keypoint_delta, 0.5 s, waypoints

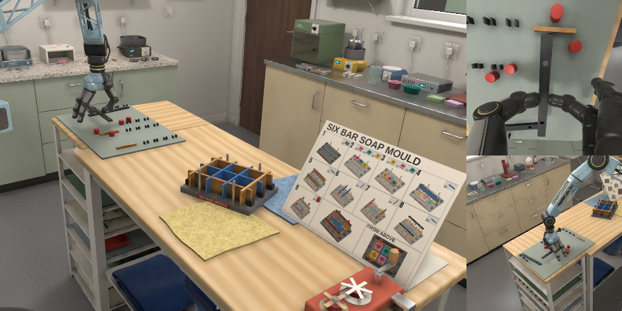R -525 620 1787, 0 100 0, -79 0 -61, 10, tips 0 -19 158, 30 96 176, 0 15 160, -30 96 176. Camera 681, 2 40 92, 100 -5 0

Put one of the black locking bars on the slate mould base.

R555422456496501490506501513t500507496i500498501m500489494r500499501
